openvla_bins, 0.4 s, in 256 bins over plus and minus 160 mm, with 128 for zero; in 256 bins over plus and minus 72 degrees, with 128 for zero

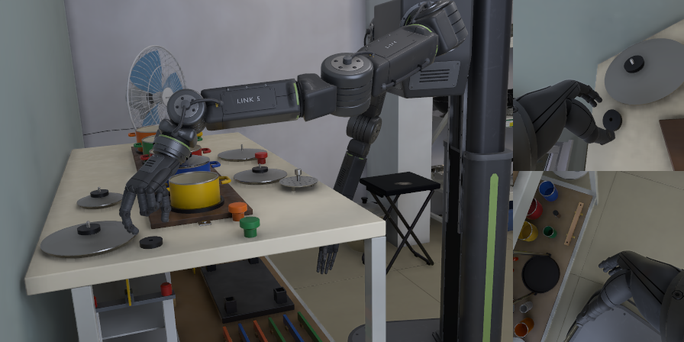R 222 317 1752, -22 80 -55, -6 55 83, 81, tips 13 -10 103, 18 89 104, 3 90 105, -11 90 102, -24 88 86. L -186 87 891, 6 97 24, 70 -21 68, 53, tips 12 -7 104, 20 -72 105, 5 -72 105, -8 -34 55, -18 -33 50. Base. Camera 1177, -6 -97 -24

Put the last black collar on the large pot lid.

128 128 128 128 128 128 255 128 128 128 128 128 128 128 128 128 128 128 128 128 128 128 129 146 132 128 128 128 166 128 128 128 128 128 128 128 128 128 128 128 128 128 128 128 128 128 128
